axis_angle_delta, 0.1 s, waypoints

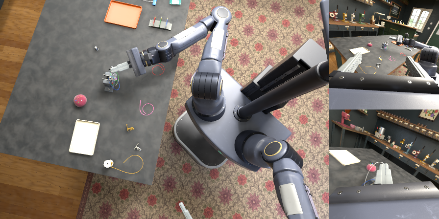R 292 -514 150, 92 -38 -1, -33 -81 48, 0. L 509 22 235, -24 -97 -7, -96 23 13, 110. Camera 374 -132 960, -14 -14 -98, -72 69 1

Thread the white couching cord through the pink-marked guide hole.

right position: 0.5 0.1 -0.8; rotation: -0.98 -0.19 0.10 0.4; gripper: 0.1
left position: 0.0 0.0 0.0
